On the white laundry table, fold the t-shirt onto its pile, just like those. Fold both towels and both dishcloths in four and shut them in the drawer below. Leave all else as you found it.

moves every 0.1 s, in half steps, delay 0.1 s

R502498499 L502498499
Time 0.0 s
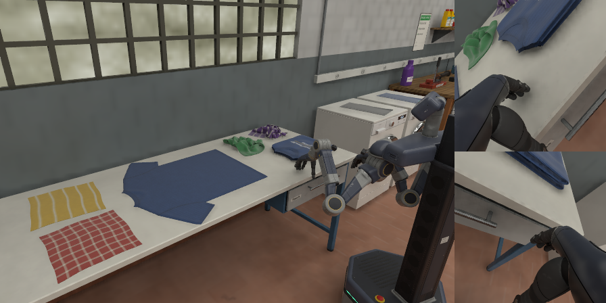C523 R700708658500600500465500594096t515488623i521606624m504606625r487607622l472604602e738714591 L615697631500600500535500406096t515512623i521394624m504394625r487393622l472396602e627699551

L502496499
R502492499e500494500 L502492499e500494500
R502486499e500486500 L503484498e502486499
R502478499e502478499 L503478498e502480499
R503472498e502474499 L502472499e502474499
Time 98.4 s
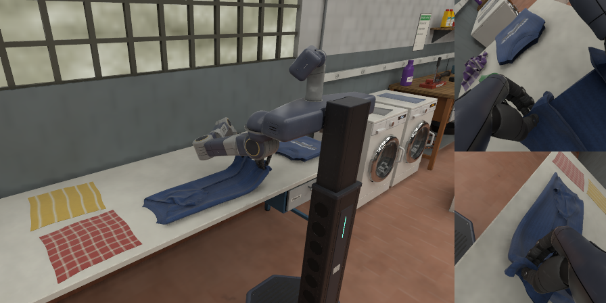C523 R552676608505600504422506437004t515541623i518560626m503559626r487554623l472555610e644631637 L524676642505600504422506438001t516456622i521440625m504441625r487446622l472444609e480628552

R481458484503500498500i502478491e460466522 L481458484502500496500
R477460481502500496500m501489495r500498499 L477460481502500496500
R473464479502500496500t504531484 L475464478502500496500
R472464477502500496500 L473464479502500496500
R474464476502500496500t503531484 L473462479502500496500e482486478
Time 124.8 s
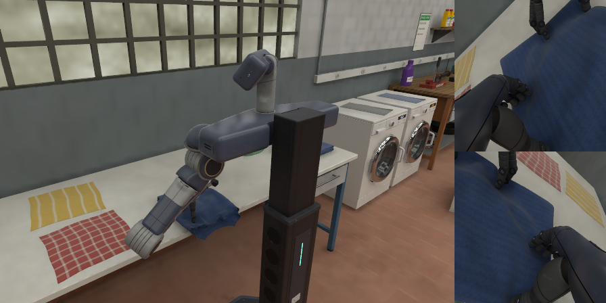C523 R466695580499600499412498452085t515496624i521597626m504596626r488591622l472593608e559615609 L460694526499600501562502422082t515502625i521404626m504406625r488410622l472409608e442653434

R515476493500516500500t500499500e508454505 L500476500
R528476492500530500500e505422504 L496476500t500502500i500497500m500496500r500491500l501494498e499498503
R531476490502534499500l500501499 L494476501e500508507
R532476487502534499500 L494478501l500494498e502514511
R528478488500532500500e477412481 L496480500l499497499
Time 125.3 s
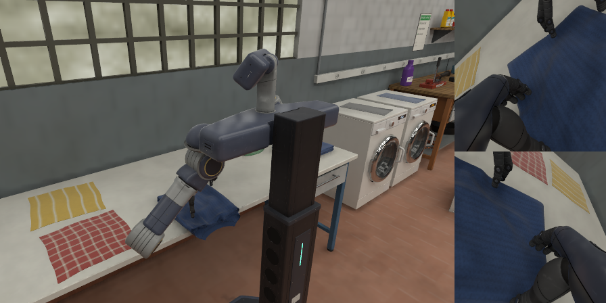C523 R472688579499600500404499472088t515495624i521599626m504599626r488599622l472597606e560598609 L459688526499600501563502422087t515504625i521402626m504402625r488402622l473403606e442654435

R525482487497526499500e509468495 L496482500m500499500
R526484489497526499500e536516509 L497482502
R529482490499530498500e551540514 L498480504
R530478488500534500500e548546510 L497478502498500501500
R530476488500536500500e542540507 L496476500
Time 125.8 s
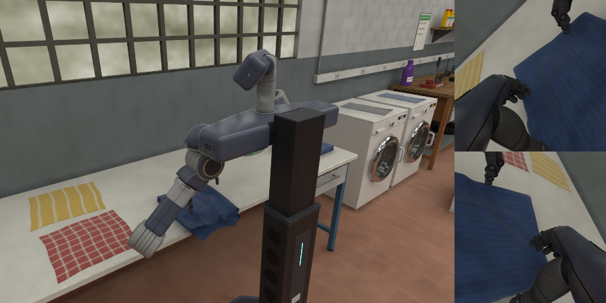C523 R479683576499600500400499499088t515495624i521599626m504599626r488599622l473595607e564591609 L458683527499600501563501422088t515505625i521401626m504401625r488401622l472401605e442656437

R530476488500536500500e534530505 L494476501
R530478488500534500500 L494478501
R530478488500534500500 L496478500499500498500
R532476487499536498500 L494476501
R532476487501536497500 L494476501
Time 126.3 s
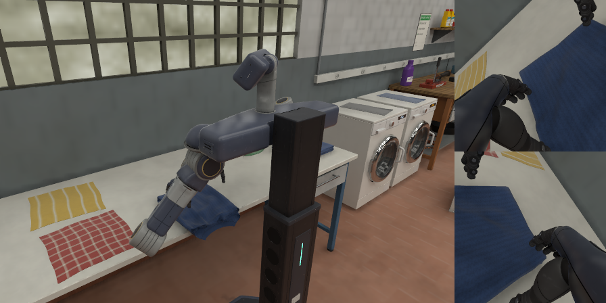C523 R487676573499600500406499533088t515495624i521599626m504599626r488599622l473595607e573600610 L456676527500600500563500422088t515505625i521401626m504401625r488401622l472401605e442659441

R532478487501534497500 L494478501
R530478488500534500500e487500501 L496478500
R530476488500534500500 L496476500
R529478490501530497500 L494478501
R519488493501518497500 L498488501
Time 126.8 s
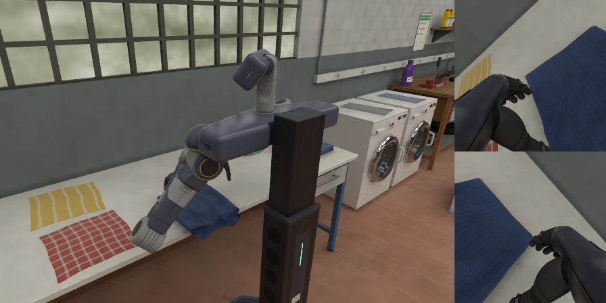C523 R496670570499600500422499562088t515495624i521599626m504599626r488599622l473595607e571602610 L454670528500600500563500422088t515505625i521401626m504401625r488401622l472401605e441660447

hold
hold
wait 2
B499500500
B494501500
B485503500
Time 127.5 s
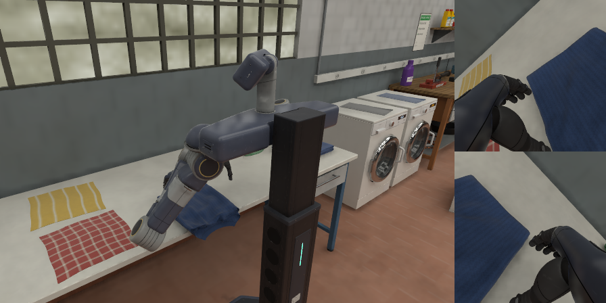C523 R497669570500600500425500566088t515495624i521599626m504599626r488599622l473595607e569602610 L454669528500600500563500422088t515505625i521401626m504401625r488401622l472401605e440660448

B474504500
L504496491 B464506501
B455507501
B448508500
B442509500
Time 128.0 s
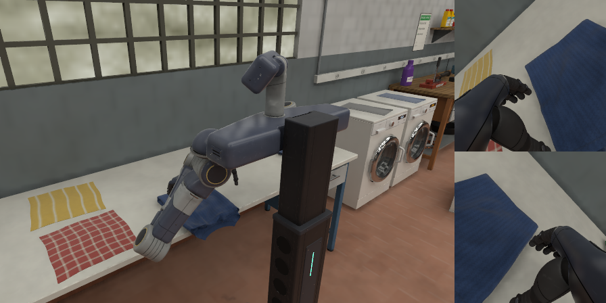C523 R505669556500600500425500566088t515495624i521599626m504599626r488599622l473595607e576602596 L461669514500600500563500422088t515505625i521401626m504401625r488401622l472401605e448660434

B438510501
B436510501
B435510500
B436510500
B438510501
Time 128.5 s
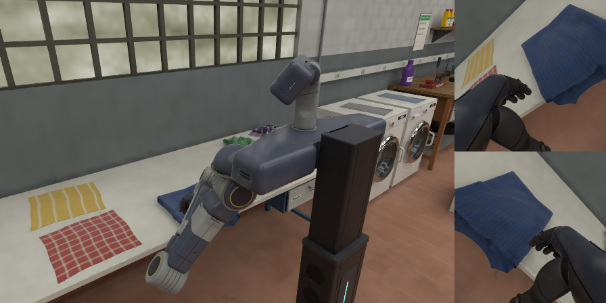C523 R522669525500600500425500566088t515495624i521599626m504599626r488599622l473595607e593602566 L478669483500600500563500422088t515505625i521401626m504401625r488401622l472401605e465660404

B443510501
B449509500
B456507500
B463505500
B473504500
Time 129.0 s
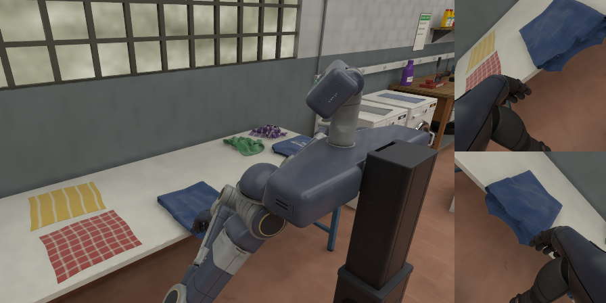C523 R537669498500600500424500566088t515495624i521599626m504599626r488599622l473595607e608602539 L493669456500600500563500422088t515505625i521401626m504401625r488401622l472401605e480660377

B483503500
hold
L498502504
hold
hold
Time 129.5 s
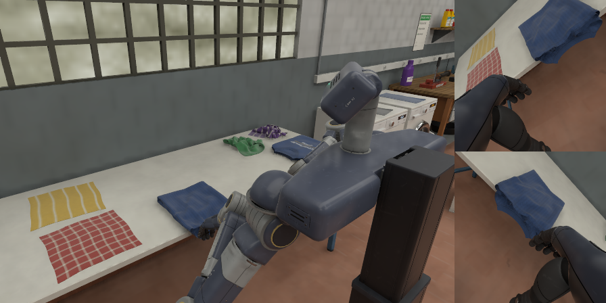C523 R541669491500600500425500566088t515495624i521599626m504599626r488599622l473595607e612602532 L497669449500600500563500422088t515505625i521401626m504401625r488401622l472401605e485660370

hold
hold
hold
hold
hold
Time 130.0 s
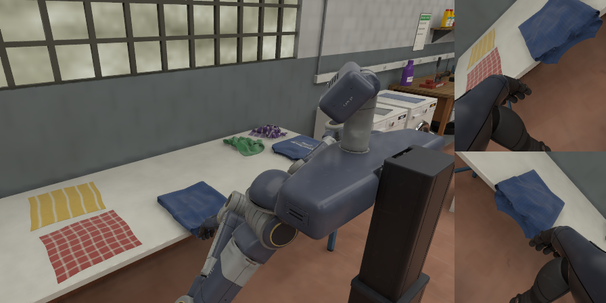C523 R541669491500600500424500566088t515495624i521599626m504599626r488599622l473595607e612602532 L497669449500600500563500422088t515505625i521401626m504401625r488401622l472401605e484660370

R497510511510504508500t500503501 L497508514510500508500t500498500i500501500m500501500
R494518520519506519500t500507501i500498500m500498500r500499500 L493518530519500516500t500494501i500503500m500502500r500501500
R492522521522506521500t500501500i500501500m499500500 L491522536523500519500t500499500i499500500m500501500
R491522524522508521500t500504500i500499500m500499500l500503499 L493522535526500519500t500496500i500502500m500502500l500501500
R490524525522508521500t500498500i500500499e480530498 L491522536526500519500t500503499i500499500m499500500
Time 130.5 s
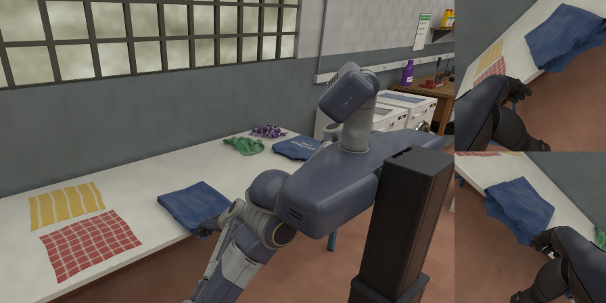C523 R539672495490599512428485567083t515500625i521598626m504598626r488598622l473595607e611607532 L495672455490599511562515423083t515501625i521403626m504403625r488402622l472401605e486659365

R490524525522508521500t500503501i500497501m500498500r500499500 L491522536523500519500m500501500
R488524523522508521500t500499500i500501500m500500499 L490524534523500519500t500503499i500499499m500499500l501502501
R488524523522508521500t500504500i500499501m500499500l500499500 L491524536526502519500i500499500m500501500r500501500l500500501
R490522525522508521500t500497499i500501499 L491522536526502519500i500501500l501502501
R490524525521508520500t500503500i500497500m500497500r500499500 L491522536523500519500t500499500m500501500l500500501
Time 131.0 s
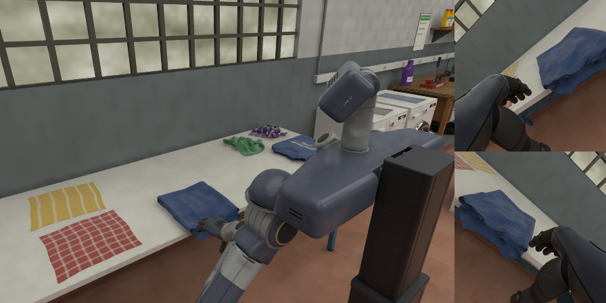C523 R535679504472590533439457566082t515501625i521597626m504597625r488597622l473598606e605618530 L492679466473590534557543430085t515503624i521403625m504403625r488402622l472403606e487657360

R490524525521506520500t500497499i500502499m500499500e493546488 L491524536523500519500i500502500
R490524525522506521500t500504500i500499500m500498500e505556485 L491524536525500518500
R490528522522504521500t500496499m500501500l500498501e512562481 L493526530526500519500l500499500
R490530518524502520500e513560478 L494530525524500520500l500499500
R490532518524500520500e513558476 L493532523524500520500
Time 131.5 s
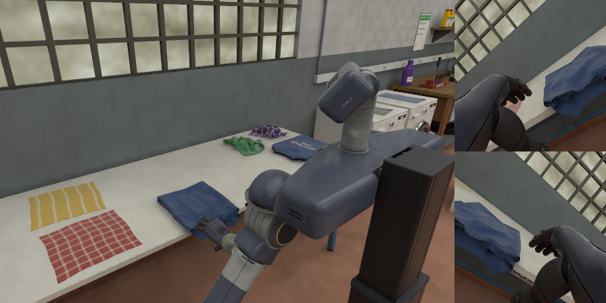C523 R531685511458574552453433558079t515501625i521596626m504595625r488597622l473597606e605632527 L489685477458574553547567443083t515502624i521404626m504404625r488403622l472403606e491662362

R489532521524500520500e514556473 L493530523526500519500
R489532521524500520500e512556469 L496530524526500519500
R488532519524500520500e510554466 L494532525527500521500
R488532519524500520500e508554463 L494532525525500522500
R488532519524500520500e505554457 L494530525524500520500
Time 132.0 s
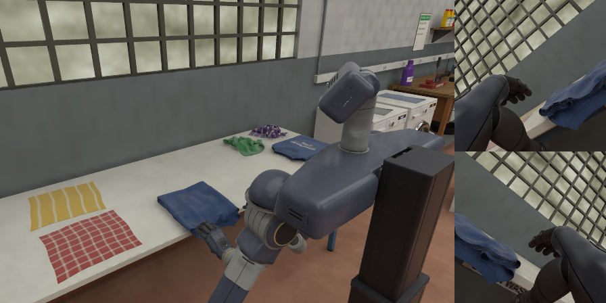C523 R527694518446550568469414539083t515498624i521596626m504596625r488597622l473595607e608648518 L486694485446550567531587461083t515502624i521404626m504404625r488403622l472403606e495667370

R488532519524500520500e500554453 L492530526526500519500
R490530518523500519500e495548454 L493530523523500519500
R496520512515500510500e496528470 L500520512513500511500
hold
hold
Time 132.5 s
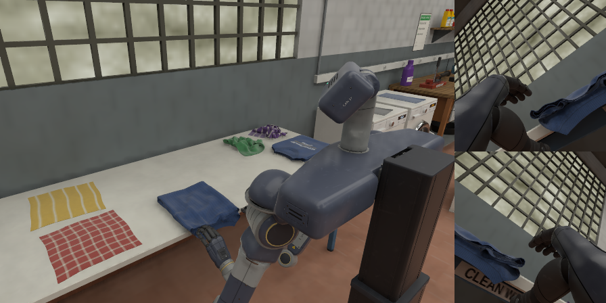C523 R524701523440526576484403520083t515497624i521596626m504596625r488597622l473595607e608660507 L485701491440526575516597480083t515502624i521404626m504404625r488403622l472403606e503674382

hold
R490498511e505504497 L488500512
R480498524e506508491 L478500525
R477500531e505510490 L478500530
R478500530e503510489 L477498528
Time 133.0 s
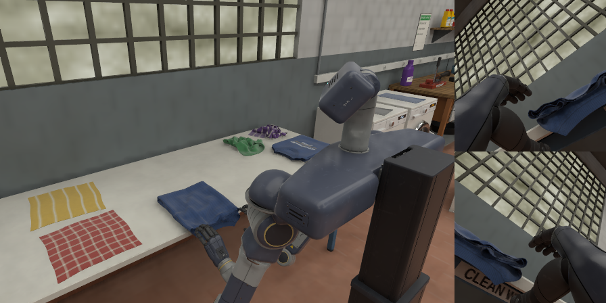C523 R522701526440526576483404520083t515497624i521596626m504596625r488597622l473595607e608661506 L482701494439526575516597480083t515502624i521404626m504404625r488403622l472403606e504675384

R477498528e494504494 L477498528
R477498528 L477498528
R477498528 L477498528
R477498528 L477498528
R477498528 L477498528
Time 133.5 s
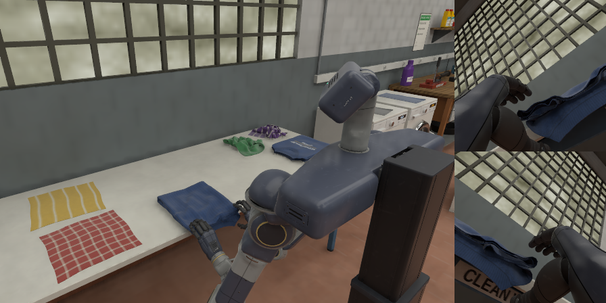C523 R515701534440526576483403520083t515497624i521596626m504596625r488597622l473595607e606662505 L475701502439526575516597480083t515502624i521404626m504404625r488403622l472403606e502674392

R479496527t500503500i500498499m500497500r500497500 L478498525t500497500i500502500m500503500r500503500l500502501
R489490516t500506501i500499500m500498500 L488490514t500494501m500502500
R499484503t500504500i500499500m500497500l500498501 L498482504t500496500i500502500m500503500l500502501
R502480496t500504500i500497500m500499500r500494500l500495502 L501478497t500495500i500502500r500506500l500505502
R502478499t500512500i500493500m500497500l500496502 L502478496t501487500i500506500m500504500
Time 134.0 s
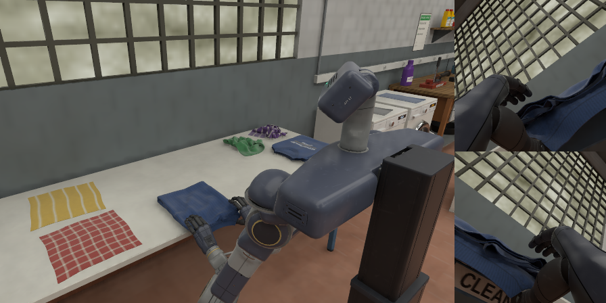C523 R511699540440526576483404520077t515502625i521594626m504594625r488594622l473595607e603661506 L471699508439526575516597480077t515498625i521406625m504406625r488406622l472405607e499673397

R502480499t500503500i500496500m500495500 L503480498t500498500i500505500m500505500
R502482499t500504500i500498500m500498500r500497500l500497501 L502480499t500498500i500504500m500505500r500504500l500504501
R502480499t501513499i500492500m500494500r500495500l500495501 L501480497t500499500i500501500m500501500r499505500l500505501
R501480497t500502500i500496500 L501482497t500490499i500504500m500501500e504502491
R500484500i500496500m500495500 L500484500t500498500i500503500m500503500e503502493
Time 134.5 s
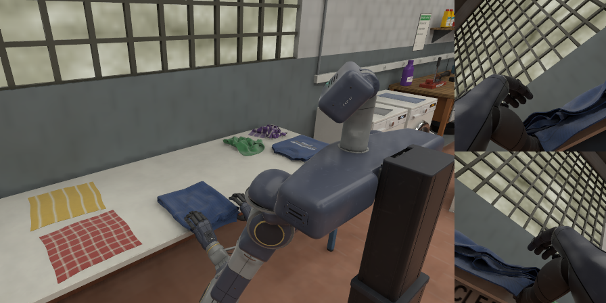C523 R511694540440526576483404520061t515512624i521587626m504589625r488587622l473588609e606659509 L471694508439526575516597480064t515492625i521412625m504412625r488414622l472413609e499673394

R498486501t500502500i500498500m500499500r500495500l500496500 L500486500t500496500i500504500r500504500l500503500e501500497
R498488501t500511499i500495500m500498500 L498488501t501487499i500509500m500507500r500505500l500504500
R500488500t500502500m500495500 L498488501t500498500i500505500m500505500
R501488502 L500488500i500503500m500505500
R499490503t500501500m499500500r500496500l500496500 L500490500t499499500i500502500m500501500r500505500l500505500
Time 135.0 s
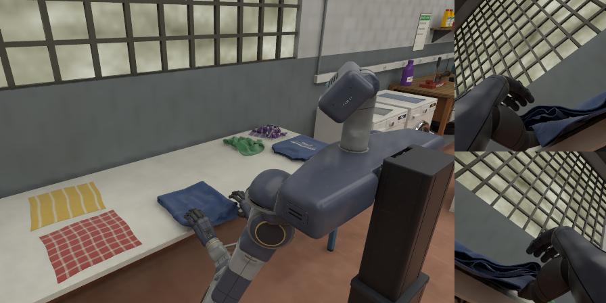C523 R510690540440526576483404520047t515519624i521580626m504583625r488580622l473582610e607657510 L470690508439526575516597480045t516479624i521421626m504418625r487420622l472418610e499673393

R498494504t500509499i500496500m500500499 L498494504t500501500m500503500r500502500l500502500
R494496506t500503500m500495500r500496500 L494498506t500496500i500503500m500501500r500505500l500505499
R492500507m500495500l500498500 L494500506t501488498i500507499m500505499r500504500l500504499
R494500506t500499501i500496500m500496501r500497500l500497500 L494500506t500497500i500505500m500505500
R494500506t500501500m500495500 L494500506
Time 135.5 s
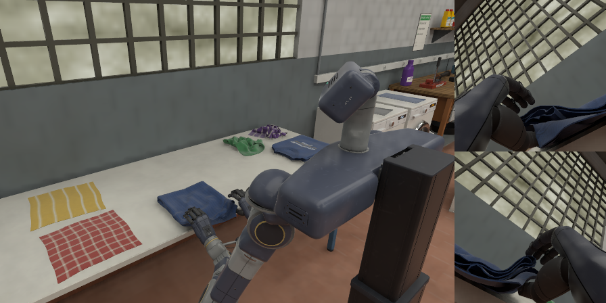C523 R509689542440526576483404520041t515520624i521576626m504577625r488576622l473578610e606657511 L469689510439526575516597480040t516478624i521425625m504422625r487425622l472424609e498673394

R495500508t500505499i500497499m500499500r500495500l500495500 L494500506t499501500m500499500r500504500l500503500
Rt500501500i500499500m500497500r500499500l500499500 Lt499502500m500502500r501500500l500500501
L500498500r500499500
hold
hold
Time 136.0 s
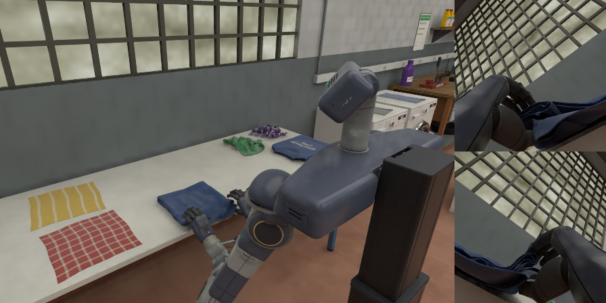C523 R508690543440526576483404520036t515522624i521572625m504573625r488572622l472574610e605657511 L468689511439526575516597480036t515478624i521428626m504427625r488427622l472425610e498672396

R500500496500494500500t500501500i500499500m500499500r500499500 L502500499t500499500i500501500m500501500r500501500
R497500495500490500500r500497500l500497500 Lt500497500i500503500r500506500l501506499
R498500497500490500500t500506499i500497499m500498499r500494500l500493500 L501500497t501490499i500506499m500502500
R498502497500490500500t500503500i500497500m500497500r500498500l500498500 L501500497t500499500i500501500m500500501l500504500
R497502495500490500500t501506499i500497500m500498500r500496500l500496499 L502502499t500495499i500504499m500502500r500504500l500503500
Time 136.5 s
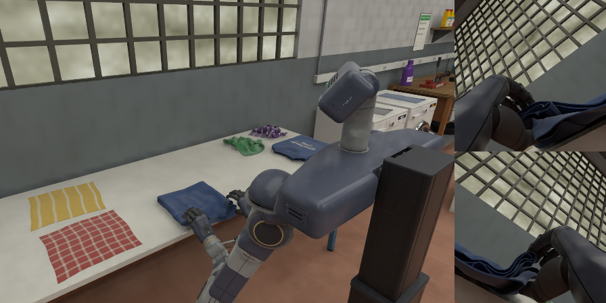C523 R507690542436526572482404519033t515523624i521571625m504571625r488570622l472572610e605656512 L468690511439526575516597480031t515475624i521431625m504429625r487431622l473430609e498672396

R497500495501490502500t500502500m500498500r500499500l500499499 Lt501489498i500507499m500505499r500504500l500504500
R498500497t500504500i500498500r500496500l500496500 L501500497t502479494i500512497m500508498l500503500
R501502497500498500500t501513497i500493498m500496499r500497500l500497500 L501502497t503474490i500515495m500509497r500502500l500503500
Rt503526491i500486496m500492498r500497500l500497500 Lt502479491i500513496m500508498r500504500l500504500
R502502499t504530487i500483494m500490497r500497500l500497500 L501502497m500506498
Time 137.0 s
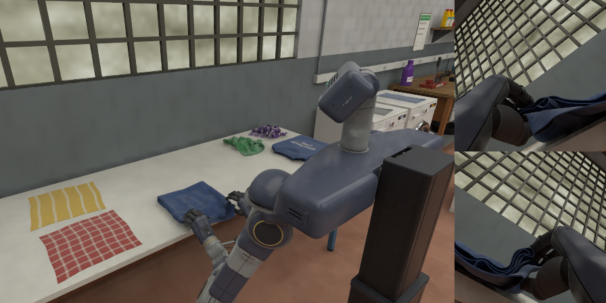C523 R506691542431526568482403518021t515531624i521566625m504568625r488565622l472567609e606655513 L468691511439526575516597480006t517460620i521440623m504436624r487436622l472434609e498672396

R502502499i500487496m500492498r500497500l500497500 L501502497t502481492i499513496m500506499r500504500l500503500
R501502497i499486496m500495499r500497500l500497500 L502502496t502479491i499515495m500506499r500503500l500503500
R501502497t502518491i499485495m500497499r500497500l500497500 L501502497t502478490i499516495m500506499r500503500l500503500
R503502498t502518491i499483494m500496499r500497500l500497500 L501502497t502477489i499517494m501507498r500503500l500503500
R503502498t503519491i499482494m500495499r500497500l500497500 L502502499t502476488i498518493m501508497r500503500l500503500
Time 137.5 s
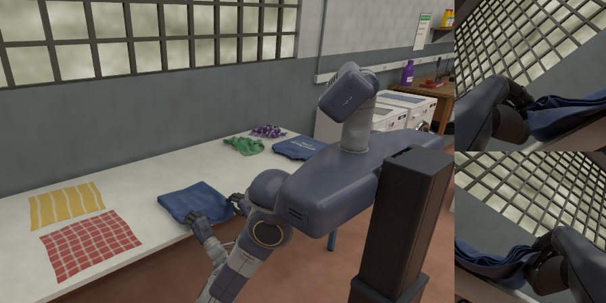C523 R506692542431526568481403518000t516545619i521562624m504558623r488560622l472562609e605655512 L468692511439526575516597480004t518459621i522440625m504440624r487441622l472440609e498672396

Rt503520491r500497500 L503502498i498519493r500503500l500503500
R501502497t503520490i499481493l500498500 Lt501475488
Rt503521489i500480493m501494498r500497500l501498500 L501502497m500507498r500502500
Rt503522489l501498500 Lt502473487i498519493m500508498r500502500l500501500
Rl500498500 Li498520492m500508497r500502499l500501500
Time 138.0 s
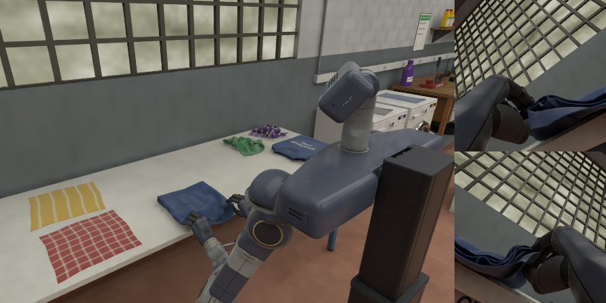C523 R506693541431526568481403518000t516545620i521562625m504557623r488556622l472558609e605656512 L468692511439526575516597480003t518460622i522441625m505442624r487445622l472444609e498672397

R502500499i498479492m500495498r500499500l500498500 L502498499t502472486i499521492m500509497r500503499l500502500
Rt504521489i497478491m500497499r500498500l500498500
Ll500502500
Ri496478491m500496499l500499500 Lt501470485i494520492m501510496r501503500
Rt504520489l500499500 Ll500502500
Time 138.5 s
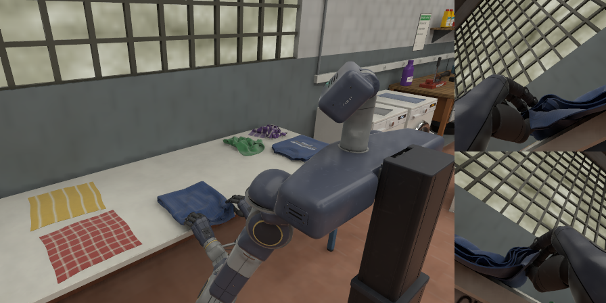C523 R506693541431526568481403518000t515549620i523562626m504553622r488553622l472555609e605656512 L468692511439526575516597480003t519461623i527443626m504442625r487447622l472446609e498672397

Ri497477491
Rr500499500 Lt501469484i495521490m500510495
Rl500499500
Li494521491r500502499
Rt505521489i496477491 Li490517493
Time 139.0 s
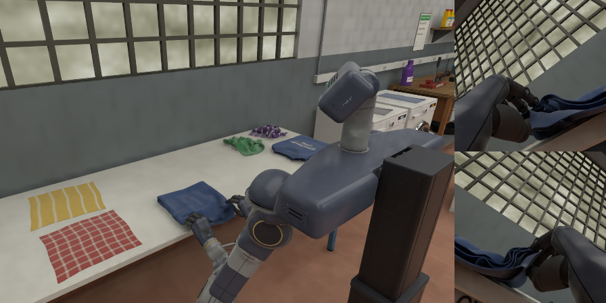C523 R506693541431526568481403518000t514549620i524561626m504552623r488552622l472554609e605656512 L468692511439526575516597480002t520461623i530445625m504443625r488448622l472448609e498672397

Li493520491
Rm501496499r500499500 Lm501510496
Ri500475490m501495498l500499500 Lt503468484
Rt506522488
Li496521491l500501500
R500488500495500496500t506522488r500499500 L500490500495500496500r500502500
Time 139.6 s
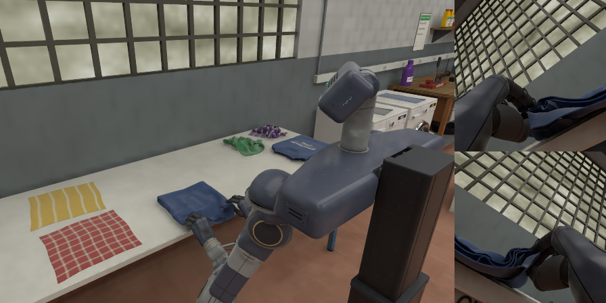C523 R506693541431526568481403518000t513549620i521562627m504552623r488551622l472553609e605656512 L468692511439526575516597480002t517461623i523443626m504444625r487449622l472448609e498672397

R501476502488500488500m501494497 L500478500487500489500m500511495
R501470502485500483500 L499470498483500487500t503467483i496522490
R500468500483500484500e527466528 L500468500483500487500
R499468503483500484500 L498468501482500485500
R499470503485500483500 L498468501483500484500
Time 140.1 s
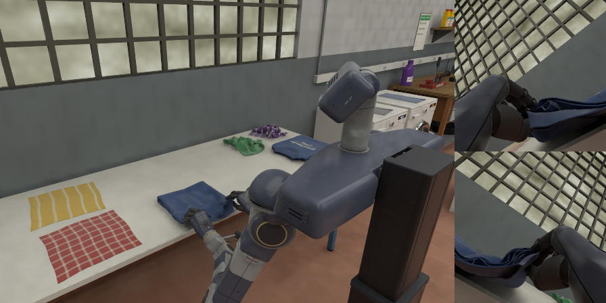C523 R506688542435540564472408528000t513549620i521562627m505552623r488550622l472553609e611650517 L468687511442540571525592469002t517461624i525444626m504444625r487449622l472449609e500674390

R499468503485500483500 L498468501484500486500r500502499l501501500
R499468503483500484500 L498468501483500487500
R500478500489498490500 L500476500488502491500
R501490497
hold
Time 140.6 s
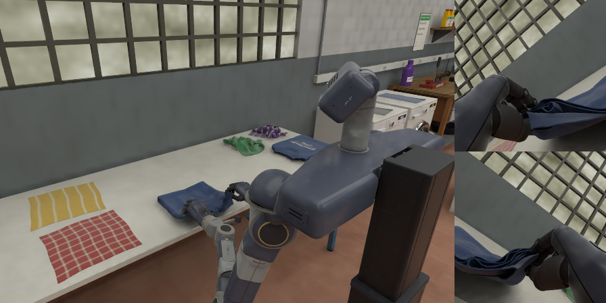C523 R506681543441557557459418540000t513549620i521562627m505552623r488550622l472553609e617643522 L468681512449557564536582455002t517461624i525444626m504444625r487450622l473450609e507676388

hold
hold
R499482505492502491500 L494482501490498492500
R496466512481504481500 L489464505481498484500
R496458512478504479500e497448525 L490460506477500481500
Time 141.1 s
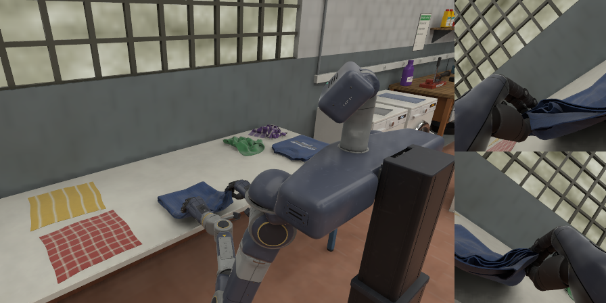C523 R506678544445563555456422544000t513549621i521562627m505552623r488550622l472553609e617641522 L467678512451563561540578452002t517461624i525444626m504444625r487450622l473450609e506676389

R495460510478502479500e491440527 L490462506477502481500
R493462511479502477500e485436525 L491462508477502481500
R495462510480502479500e481432523 L491462508474500481500
R495462510479504480500 L492464507474500481500i494521491
R495462510479504480500 L494462509477500481500
